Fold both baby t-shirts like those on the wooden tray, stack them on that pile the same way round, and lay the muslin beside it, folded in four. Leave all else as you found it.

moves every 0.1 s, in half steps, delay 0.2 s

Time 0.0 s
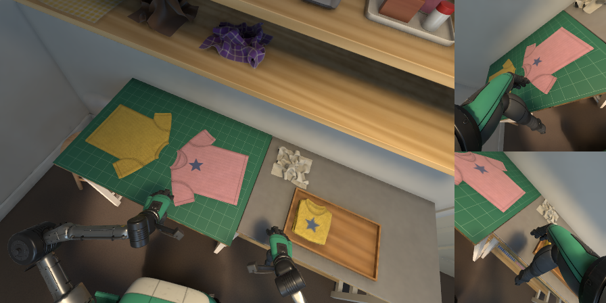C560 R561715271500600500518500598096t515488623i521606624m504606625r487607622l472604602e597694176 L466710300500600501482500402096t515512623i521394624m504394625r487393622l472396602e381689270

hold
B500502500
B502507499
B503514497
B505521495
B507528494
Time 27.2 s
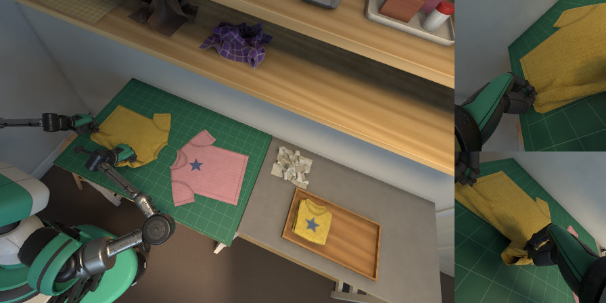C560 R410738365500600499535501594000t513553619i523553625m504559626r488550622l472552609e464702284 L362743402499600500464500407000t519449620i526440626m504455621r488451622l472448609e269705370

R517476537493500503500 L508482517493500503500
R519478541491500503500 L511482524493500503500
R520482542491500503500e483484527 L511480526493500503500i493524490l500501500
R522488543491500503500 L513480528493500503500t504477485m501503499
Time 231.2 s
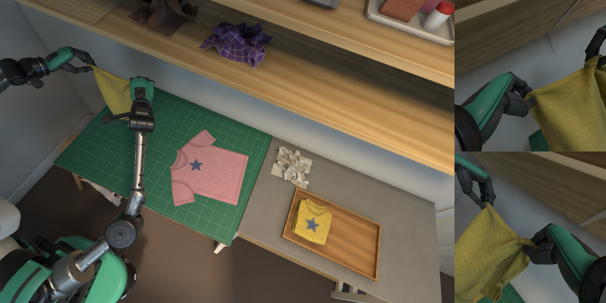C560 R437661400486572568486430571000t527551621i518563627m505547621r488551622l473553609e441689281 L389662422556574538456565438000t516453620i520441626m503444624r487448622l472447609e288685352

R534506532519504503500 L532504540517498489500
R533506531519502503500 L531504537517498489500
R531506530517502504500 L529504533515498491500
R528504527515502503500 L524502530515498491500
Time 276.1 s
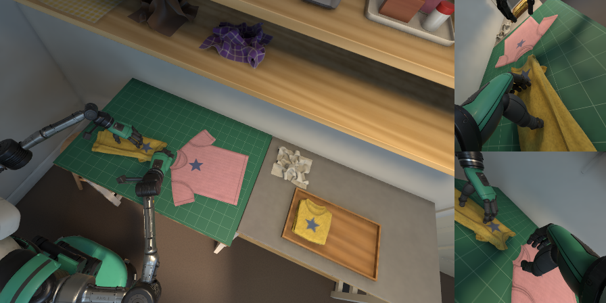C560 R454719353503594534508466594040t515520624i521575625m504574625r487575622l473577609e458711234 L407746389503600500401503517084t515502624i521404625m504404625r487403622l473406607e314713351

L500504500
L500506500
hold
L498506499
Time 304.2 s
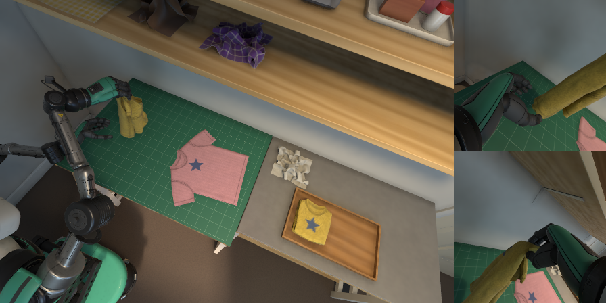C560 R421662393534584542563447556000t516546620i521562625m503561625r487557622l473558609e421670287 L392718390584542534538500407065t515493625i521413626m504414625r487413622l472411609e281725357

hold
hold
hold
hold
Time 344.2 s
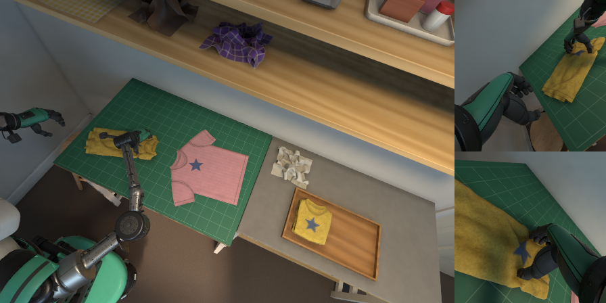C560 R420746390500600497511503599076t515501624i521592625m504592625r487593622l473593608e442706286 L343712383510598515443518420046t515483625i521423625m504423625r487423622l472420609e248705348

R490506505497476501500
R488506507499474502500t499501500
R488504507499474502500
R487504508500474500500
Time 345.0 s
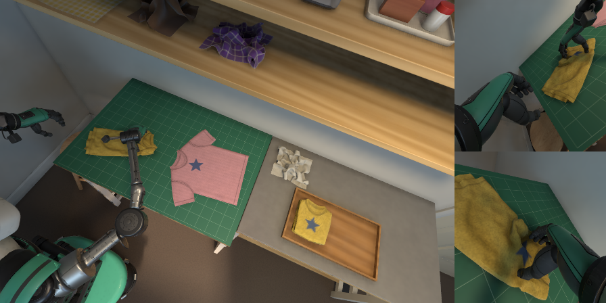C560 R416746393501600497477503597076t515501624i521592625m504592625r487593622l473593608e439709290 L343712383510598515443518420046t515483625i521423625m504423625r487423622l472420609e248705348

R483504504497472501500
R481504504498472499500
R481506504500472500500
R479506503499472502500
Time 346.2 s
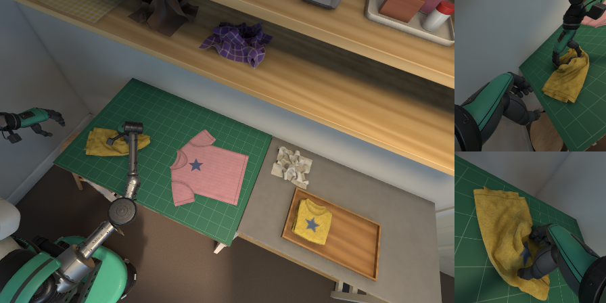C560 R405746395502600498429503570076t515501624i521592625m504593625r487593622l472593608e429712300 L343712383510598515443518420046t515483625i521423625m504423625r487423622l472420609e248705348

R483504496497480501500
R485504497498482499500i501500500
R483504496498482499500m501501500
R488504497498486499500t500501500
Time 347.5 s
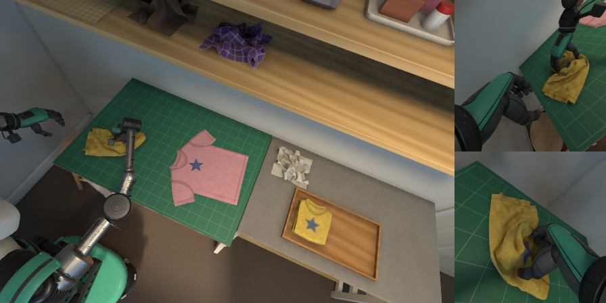C560 R400746395502600499416503555076t515502624i521592625m505594625r487593622l472593608e423713303 L343712383510598515443518420046t515483625i521423625m504423625r487423622l472420609e247705348

R523504501498524499500m499499500
R523504501498524499500t500499500i500499500
R523504501498524499500m499498500
R522504500500524500500
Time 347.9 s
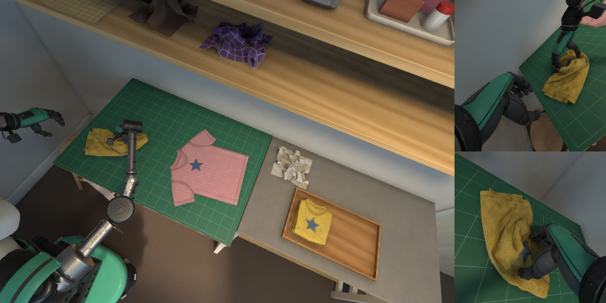C560 R404746395502600498426503567076t515502624i521593625m505594625r487593622l472593608e427713301 L343712383510598515443518420046t515483625i521423625m504423625r487423622l472420609e247705348

R520504499500522500500
R517504499499520497500m499498500
R514504500499518497500
R513504499498514499500i499499500
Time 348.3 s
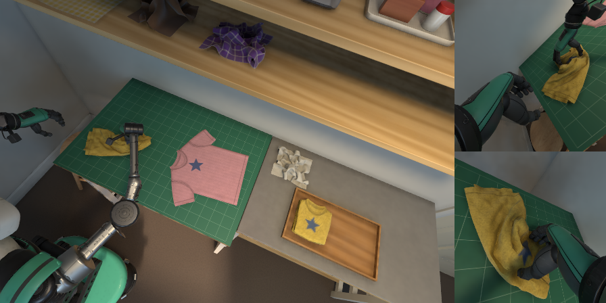C560 R407746395501600498438503578076t515502624i521593625m504593625r487593622l472593608e431713298 L343712383510598515443518420046t515483625i521423625m504423625r487423622l472420609e247705348

hold
Rm500498501
hold
hold
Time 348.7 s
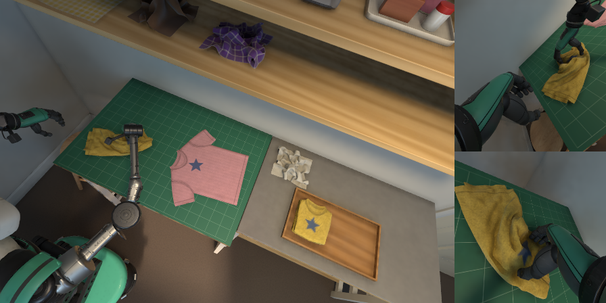C560 R409746395502600497444503583076t515502624i521592625m504592625r487593622l472593608e433713296 L343712383510598515443518420046t515483625i521423625m504423625r487423622l472420609e247705348

Ri500499501 L506502502499506502500t500501500i500499500m500499500r500499500
Rt499499501 L511506505499512502500t500502500i500498500r500498500l500499500
L515508507497516501500m500499500
L516510508498518499500t500502500m500498500r500498500l500498500
Rt500504500r500496500l500497501 L519510508500520500500i500499500
Rt501513500i500496500m500497500 L522514507499522502500t500502500i500498500m500498500r500498500l500498500
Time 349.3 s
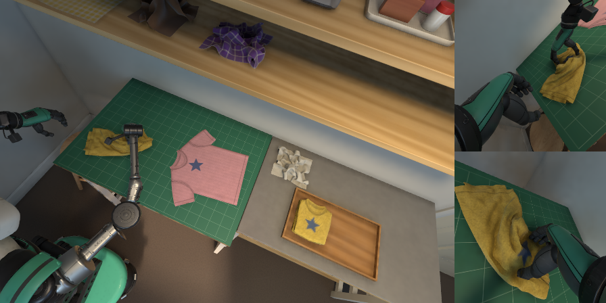C560 R409746395502600497444503583076t515501625i521592626m504592625r487593622l472593608e433713296 L345713384510599513437516424048t515485625i521422625m504422626r487421622l472420609e248706349

Rt501523499i500491500m500494499 L524516506496524502500e508504505
Rt501524498i500489500m500493499r500498500 L525518509496524502500t500502500i500498500m500498500r500498500l500498500
Rt500514498i500491500m500492500r500495500l499498500 L525520509499526502500
Rt500507498i500490499m500490500r500490500l499493500 L529522507499528502500t500502500i500498500m500498500r500498500l500498500
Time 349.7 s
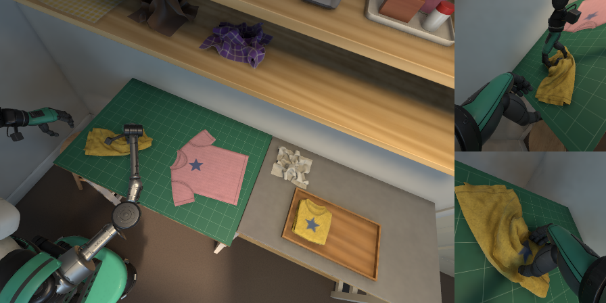C560 R409746395502600497444503583063t515511625i521589626m504590625r487589622l473588610e433713296 L349716385511599510426514434052t515486625i521420625m504420626r487419622l472417609e250708350

Rt500501499m500491500r500487500l500490499 L529524507498528503500r500499500
Rt500499500m500493500r500489500l500491499 L529526507498528503500
Rt500498501i500497500m500495501r500492500l500494499 L531530508498530503500
Rt500498501m500497500r500495500l499496500 L532530506498530503500
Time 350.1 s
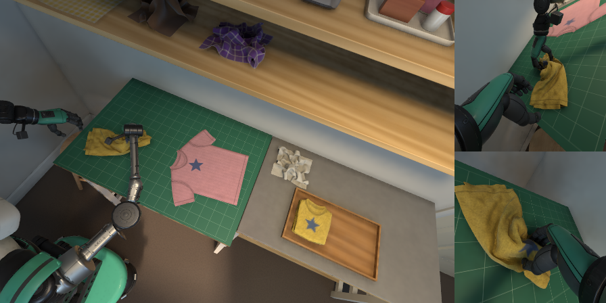C560 R409746395502600497444503583039t516525623i521578625m504579625r487580622l473580610e433713296 L355721387510599506414511450056t515488625i521418625m504418625r487417622l472415609e255710352

Rm500497500r500496500l500497500 L532530506497530505500
Ri500498500m500497500l500497500 L532530506498528506500
Rt500498500r500498500 L532532506499528504500
Rr500498500l500498500 L531532504499528504500e539506509
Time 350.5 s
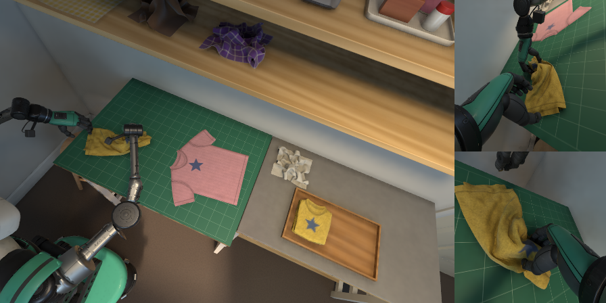C560 R409746395502600497444503583037t516523624i521576625m504575625r487571622l472573609e433713297 L361728388507600502405507470056t515489625i521418625m504418625r487417622l472415609e262713355

L534532503499530504500e542504508
Rl500499500 L534532503500530507500
L528536501500524507500
L521534501501516503500
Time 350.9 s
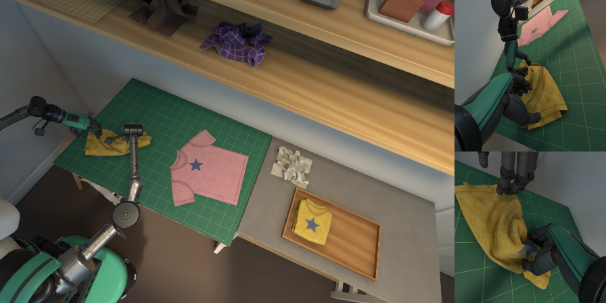C560 R409746395502600497444504583036t516522624i521575625m504573625r487569622l473571609e433713296 L368734389504600500400504491056t515489625i521418625m504418625r487417622l472415609e270714357

L512536500502508501500
L504534501
L503532499
L500528500500500500500
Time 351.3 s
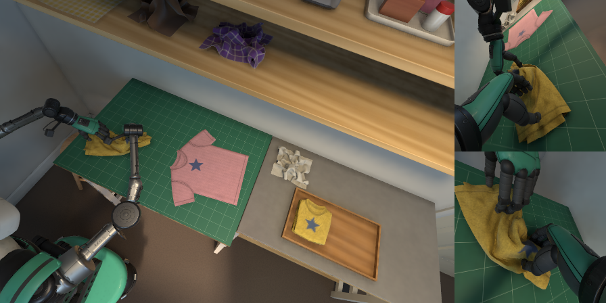C560 R409746395502600497444504583036t516522624i521574625m504573625r487569622l473571609e433713297 L372742389500600500400500505056t515489625i521418625m504418625r487417622l472415609e277717358

L500518500
hold
hold
hold
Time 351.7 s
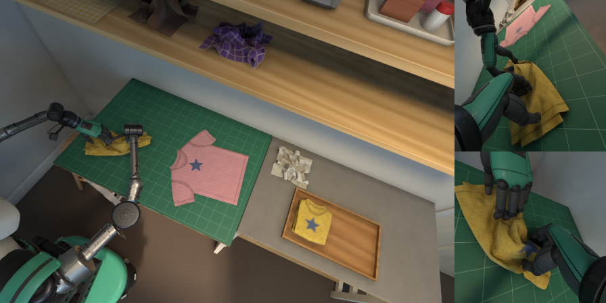C560 R409746395502600497444504583036t516522624i521574625m504573625r487569622l473571609e433713297 L373748389500600500400500505056t515489625i521418625m504418625r487417622l472415609e276720357

hold
Rt499498500
Rt499497500i500501500m500501500r500504500l500503500 L500502500
Rt499496500m500503500r500507500l500507500
Rt500496501i500502500r500508500l500508500
Rt500496501m500503500 L500502500m499500500
hold
Rt500494500i501504500m500505500r500503500l500503500
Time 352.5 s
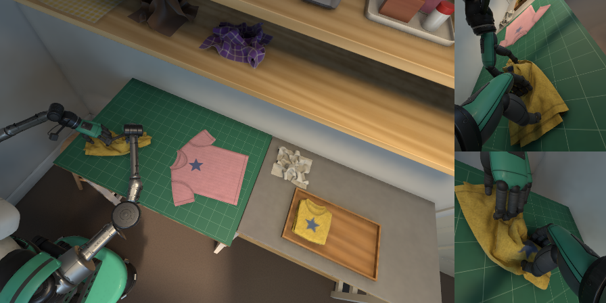C560 R409746395502600497444504583040t515519624i521575625m504575625r487575622l473577609e433713296 L373748389500600500400500505056t515489625i521418625m504418625r487417622l472415609e276720357

Rm500506501 L500504500
R500504500t500494500i501504500
Ri500503500m500504501
Rt500495500i500505501m500506501r500503500l500503500 Lt501500500
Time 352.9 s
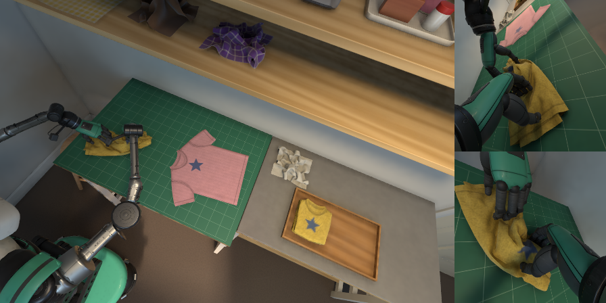C560 R409746395502600497444504583049t515515624i521578625m504579625r487579622l473581609e433713296 L373748389500600500400500505056t515489625i521418625m503418625r487417622l472415609e276720357

Ri500505501m500506501 Lm501500500
Rt500493500i500507501m500509501r500505500l500504500
Ri500506500
Rt500493500i500508499m500509500r500505500l500504500 L499502497499498502500
Ri500507499l500502500 L498502492499494502500
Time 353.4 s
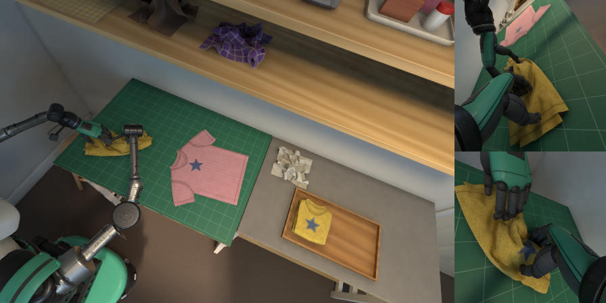C560 R409746395502600497444503583059t515509624i521583626m504583625r487582622l473585609e433713296 L373748389500600500400500505056t515489625i521418625m504418625r487417622l472415609e276720357

Rt500494500i500508499m500509500r500504500l500504499 L498504484499490502500
Rm500507500 L498504482500486500500
Rt500494499i500506499m500509500r500505500l500505498 L497502479500486500500t500500499
L498502477499486502500
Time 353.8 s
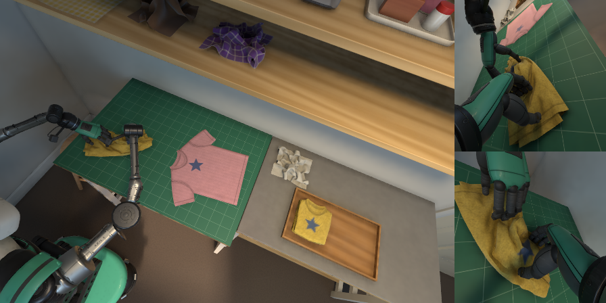C560 R409746395502600497444503583072t515503624i521591625m504590625r487587622l473588609e433713296 L372748387500600500400500501056t515489625i521418625m504418625r487417622l472415609e275720357

Rt500494499i500506500m500508500r501505500l499504498 L499504476499484502500
R500502500i500504500 L497504475499482502500m500500501
Rl500502499 L497502475499482502500t501500500
R500504500t501499500i500499500 L499504473499482502500i501501500
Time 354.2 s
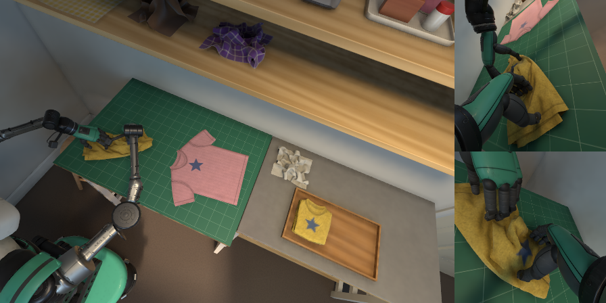C560 R409746395502600497444503583084t515498624i521597624m504596625r487592622l473593607e433713296 L372748383500600500401500490056t515489624i521417625m504418625r487417622l472415609e271720357

Rt500507501i500496501m500499500r500497500l500498501 L500504471497480501500
Rt500513502i500493502m500496501 L501504469497480501500t500500501
Rt500518502i500490502m500495501 L501504472499480502500
Rt500513501i500492501m500495501r500498500l500498501 L501504472499480502500i499500500
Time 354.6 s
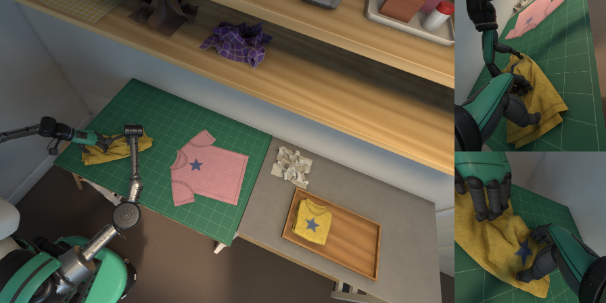C560 R409746395502600497444503583087t515496624i521598625m504598625r488594622l473595607e433713296 L372748377500600500403500476056t515489624i521418625m504417625r487417622l472415609e268719356

Rt500505500i500495500 L502504471499480502500
Rt500499499r500498500l500498501 L504504469499480502500m500501500
Rm500497500r500497500l500497501 L504504472499480502500
Rr500496500l500497501 L506504473499480502500
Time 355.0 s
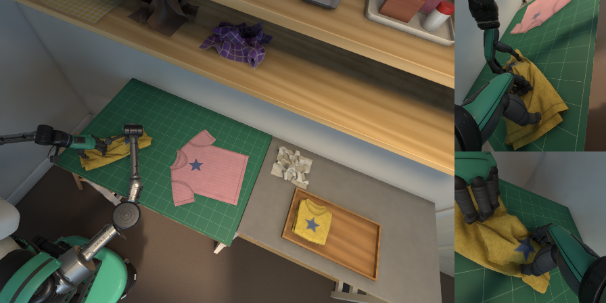C560 R409746395502600497444503583066t515511625i521591626m504594625r488590622l472592608e433713296 L372748372500600500407501462056t515489625i521418625m504417625r487417622l472415609e267719356

R503504499t500499500i500498500m500496500l500497501 L506504473499480502500
Rt500499500r499497500l500497500 L505504474499482502500i501500500
Rt500498500 L506504476499482502500
L506502476499484502500
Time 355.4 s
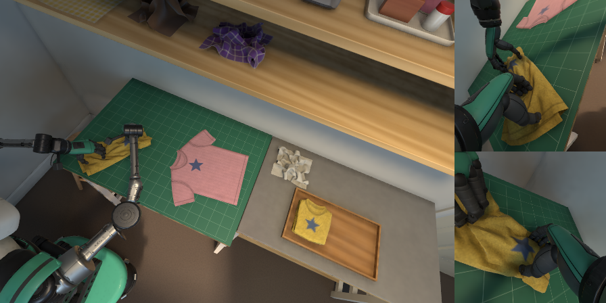C560 R409746395502600497444503583067t515510625i521591626m504593625r488587622l472589609e433713296 L373748366501600500414501449056t515489625i521418625m504418625r487417622l472415609e268718356

L507504478499484502500
L506504480499486502500m501501500
L505502482497486501500
L505504484499488502500
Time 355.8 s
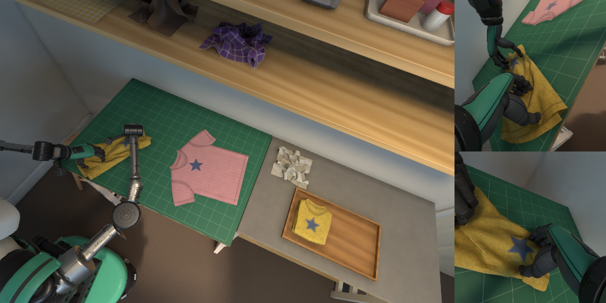C560 R409746395502600497444503583067t515508625i521590626m504591625r487585622l473587609e433713296 L374748362500600501421501439057t515488625i521418625m504417625r487417622l472415609e271717357

L504504486499492502500t500501499m501503500
Li499501500
hold
hold
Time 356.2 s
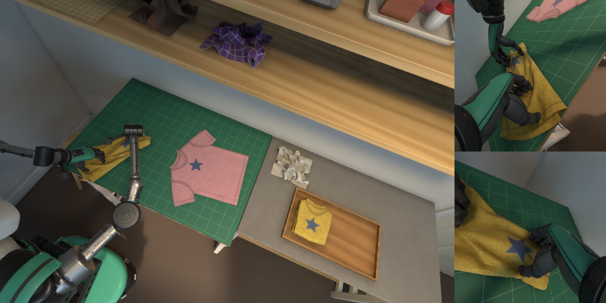C560 R409746395502600497444503583068t516508625i521590626m504591625r487585622l472587609e433713296 L375748359500600501427501432057t515488624i521417625m504416625r487417622l472415609e274716357

hold
R501484498500500500500t499499500 L501490498t500498501m500501500r500504500l500504500
R501466498502502501500t499498500r500502500l500502500 L501476498t501490500i500505500m500503500r500505500l500506500
R501450498503504502500t499497500r500504500 L499464497497498501500t501481498i500509499m500505499
R502446494503504502500t500498500m500498500l500503500 L499456497t501478497i500512499m500506499r500504500l500503500
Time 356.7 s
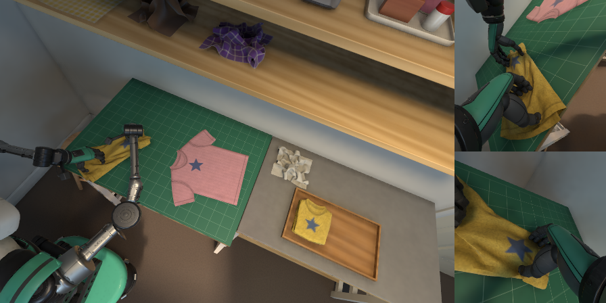C560 R409745395502600497444503583067t516508625i521590626m504590625r487585622l472587609e433713296 L375747359500600500427500432057t515489624i521418625m505417625r487418622l472416609e274716357

R507446490506506502500t500503500m500499500l500502500 L500454500t499507500i500497500m499500500r500498500l500497500
R508458491505508503500t500499500i500501500 L500462500t499514502r500497500
R506478494t500501500m500499500 L500480500
Rt500498500i500499500
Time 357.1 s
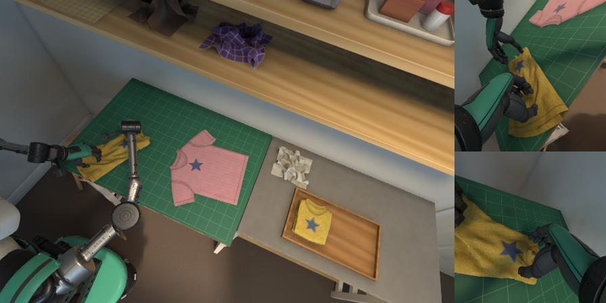C560 R410734394500600500447500585068t515506625i521589626m504589625r487589622l472590609e434709295 L375739358500600499427499431032t516471622i521427625m504422624r487423622l472420609e276713358

hold
hold
B501497500
B502490500
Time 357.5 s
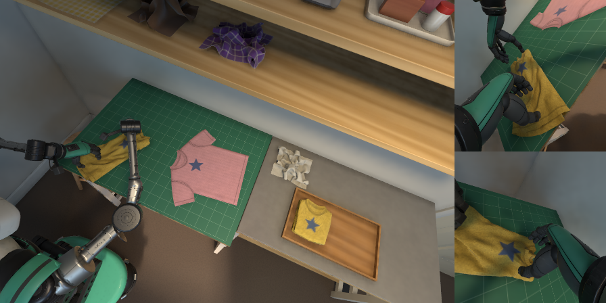C560 R410732394499600501449498586068t515506625i521589626m504588625r487589622l472591609e435709294 L375736359500600499427499431052t515486624i521420625m504420625r487420622l472417609e277712358

B505481500
B507472500
L506500499 B510463500
B511455500
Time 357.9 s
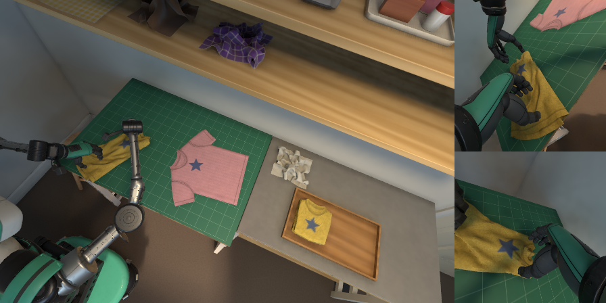C560 R414731393499600501449499586068t515505625i521589626m504588625r487589622l472591609e439709293 L378736358500600499427499431052t515486624i521420625m504420625r487420622l472417609e281712357

B513448499
B514443499
B516438500
B517434500
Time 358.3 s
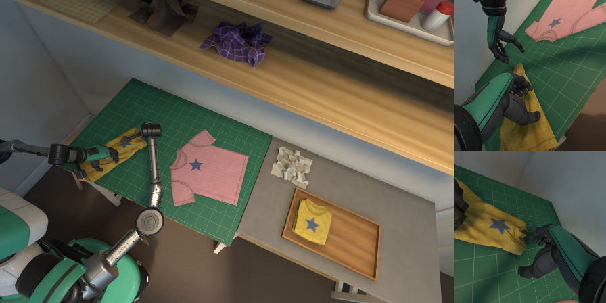C560 R433731390499600501449499586068t515505625i521589626m504588625r487589622l472591609e458709290 L398736355500600499427499431052t515486624i521420625m504420625r487420622l472417609e299712354

B518431499
B518431499
B517431500
B517433500
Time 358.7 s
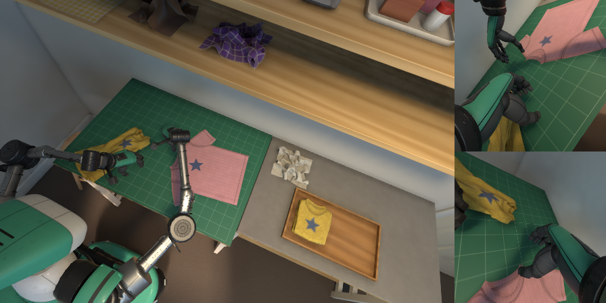C560 R461732385499600501449498586068t515505625i521589626m504588625r487589622l472591609e486709286 L426736351500600499427499432052t515486624i521420625m504420625r487420622l472417609e327712350

B516436499
B515440499
B514446500
B513452500
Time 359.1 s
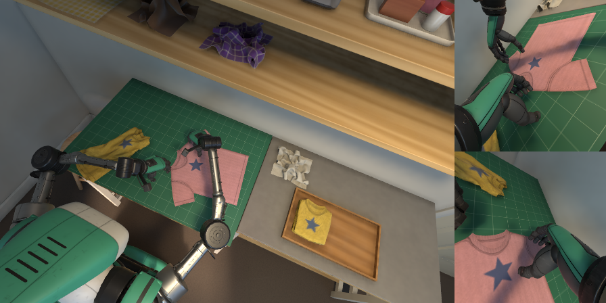C560 R491731381499600501449498586068t515505625i521589626m504588625r487589622l472591609e515709281 L455736346500600499427499432052t515486624i521420625m504420625r487420622l472417609e356712345

B510460499
B508468500
B506477500
B504486500
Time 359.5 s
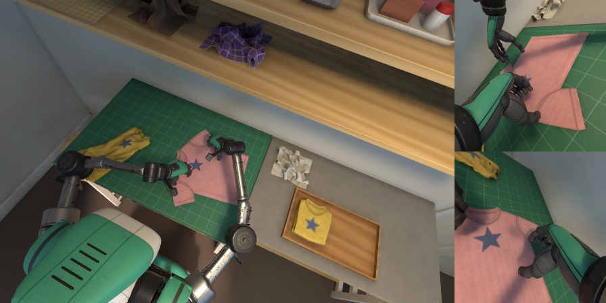C560 R512732377499600501449498586068t515505625i521589626m504588625r487589622l472591609e536709278 L477736343500600499427499432052t515486624i521420625m504420625r487420622l472417609e378712342

hold
hold
hold
hold
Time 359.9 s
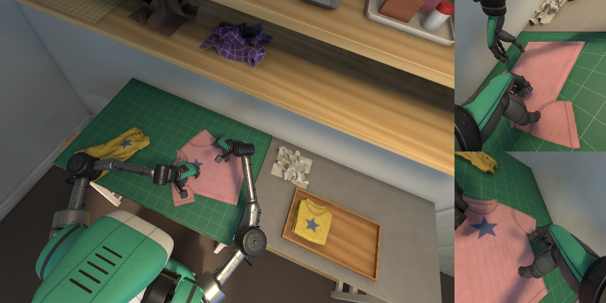C560 R519732376499600501449498586068t515505625i521589626m504588625r487589622l472591609e543709277 L483736341499600499427499432052t515486624i521420625m504420625r487420622l472417609e385712341

hold
R507502500500506500500 L500500512500496500500i500501500m500501500r500501500l500501500
R511502498500512500500t500501500r500499500l500499500 L496500524500492500500
R517504496500516500500t500503500m500499500 L495502533500490500500
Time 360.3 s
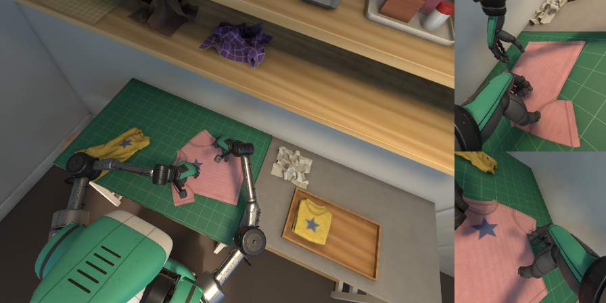C560 R518732376499600501449498586068t515505625i521589626m504588625r487589622l472591609e543709277 L483736341500600499427499432052t515486624i521420625m504420625r487420622l472417609e384712341

R521506497500516500500t500509500i500497500m500497500r500498500l500499500 L497504538500488500500t500499500
R524506496500520500500t500501500i500498500m500498500 L498504544500486500500
R527506496500522500500t500506500i500497500m500497500r500498500l500499500 L497502546500484500500
R528506497500524500500t500497500m500499500 L496502550503482499500
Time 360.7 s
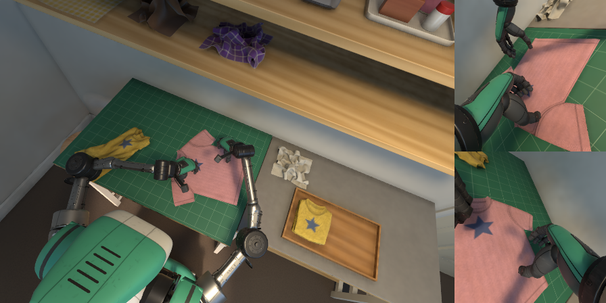C560 R522733376499600501458498591064t515508625i521588626m504587625r487588622l473589609e545709274 L482737348500600499432499427051t515486624i521420625m504421625r487420622l472418609e384712341

R531508496498526499500t500499500i500499500m500499500r500498500l500498500 L496504554503482499500
R531508496498526499500i500499500 L495504556500482500500
R532508495500526500500t500501500m500499500r500498500l500498500 L495504559500480500500
R532508495500526500500t500502500 L495504559502480501500e507492500
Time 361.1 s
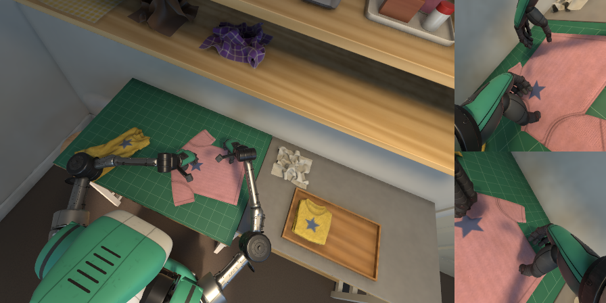C560 R528734375499600501475499597060t515510625i521585626m504585625r487586622l473588609e547709272 L482738359500600499441499419051t515486625i521420625m504421625r487420622l472418609e385713341

R532508495498528499500t501510500i500496500m500497500r500498500l500498500 L495504559503482499500
R531506496499528497500t500501500i500498500m500498500 L496502557503482499500
R530508498501526498500t500506500i500497500m500497500r500498500l500498500 L496504554500482500500
R528508497500524500500t500497500m500499500e507492490 L495504552500482500500
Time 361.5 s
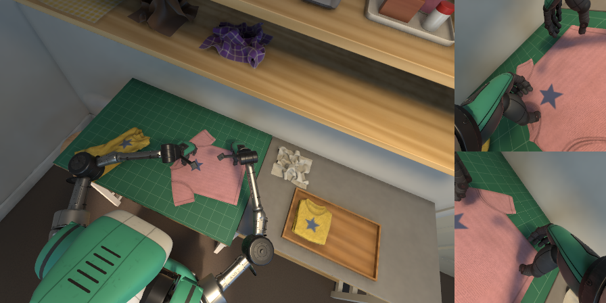C560 R535736374499600500494500600056t515512625i521584626m504584625r487584622l473586609e550709269 L481738371500600499453499412051t515486625i521420625m504421625r487420622l472418609e386712341

R528508494498522499500t500499500i500498500m500498500r500498500l500499500 L496502550503484499500
R525504495500520500500 L495502544503484499500
R521504497500518500500t500500499i500498500m500498500r500498500l500498500 L495502540503486499500
R520506499500516500500t500504499 L497502534500488500500
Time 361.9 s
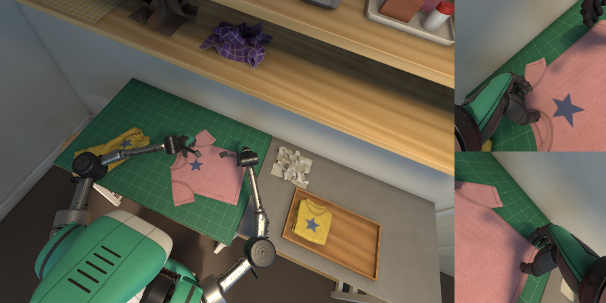C560 R541738374500600500513500599052t515514625i521581626m504581625r487582622l473584609e551708267 L480740383500600499465499406051t515486625i521420625m504421625r487420622l472418609e390712341

R516504498498514499500t500501500 L499502528500490500500
R511502498 L499500516
hold
Rt500499500
